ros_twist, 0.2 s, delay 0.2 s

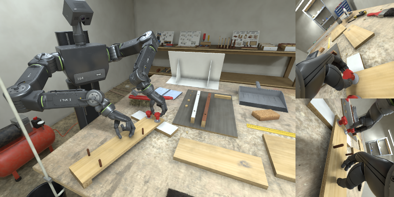R 615 -43 45, 42 -18 -89, 42 91 2, 28, tips 12 19 104, 20 60 105, 6 60 105, -8 34 56, -18 33 50. L 608 148 74, 0 0 -100, -82 -57 0, 23, tips 13 -21 104, 20 -56 105, 5 -56 105, -9 -36 47, -19 -35 42. Base. Camera 1089 -268 476, -72 53 -45, 61 79 -3

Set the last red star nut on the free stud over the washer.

right_twist: {linear: {x: 0.000, y: 0.000, z: 0.000}, angular: {x: 0.00, y: 0.00, z: 0.00}}
right_gripper: {position: 0.030}
right_thumb: {thumb_x: 0.000, thumb_y: 0.000, thumb_z: 0.000}
right_index: {index_x: 0.000, index_y: 0.000, index_z: 0.000}
right_middle: {middle_x: 0.000, middle_y: 0.000, middle_z: 0.000}
right_ring: {ring_x: 0.000, ring_y: 0.000, ring_z: 0.000}
right_little: {little_x: 0.000, little_y: 0.000, little_z: 0.000}
left_twist: {linear: {x: 0.001, y: 0.000, z: -0.008}, angular: {x: 0.00, y: 0.00, z: 0.00}}
left_gripper: {position: 0.008}
left_thumb: {thumb_x: 0.000, thumb_y: 0.000, thumb_z: 0.000}
left_index: {index_x: 0.000, index_y: 0.000, index_z: 0.000}
left_middle: {middle_x: 0.000, middle_y: 0.000, middle_z: 0.000}
left_ring: {ring_x: 0.000, ring_y: 0.000, ring_z: 0.000}
left_little: {little_x: 0.000, little_y: 0.000, little_z: 0.000}
cmd_vel: {linear: {x: 0.000, y: 0.000}, angular: {z: 0.00}}
